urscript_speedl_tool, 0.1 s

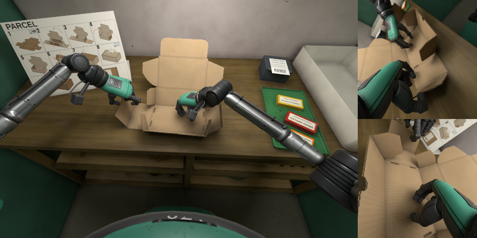R 29 523 389, 0 100 1, -74 0 67, 29, tips 11 22 125, 23 66 125, 6 66 125, -10 40 66, -22 39 59. L -209 476 412, -10 98 20, -99 -10 -1, 25, tips 20 -19 106, 16 -74 108, 6 -44 74, -10 -40 66, -22 -39 60. Base. Head 3 50. Camera 541, 0 81 58, 100 0 0

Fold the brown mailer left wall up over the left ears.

speedl(in_tool([0.000, 0.000, 0.000, 0.00, 0.00, 0.00]), a=5) # right
rq_move(185) # right
set_thumb([0.008, 0.009, -0.009]) # right
set_index([0.000, 0.000, 0.000]) # right
set_middle([0.000, 0.000, 0.000]) # right
set_ring([0.000, 0.000, 0.000]) # right
set_little([0.000, 0.000, 0.000]) # right
speedl(in_tool([0.016, -0.080, 0.016, 0.01, -0.07, 0.00]), a=5) # left
rq_move(197) # left
set_thumb([0.000, 0.000, 0.000]) # left
set_index([0.000, 0.000, 0.000]) # left
set_middle([0.000, 0.000, 0.000]) # left
set_ring([0.000, 0.000, 0.000]) # left
set_little([0.000, 0.000, 0.000]) # left
set_base([-0.001, -0.002, -0.01])
set_head([0.00, 0.00])
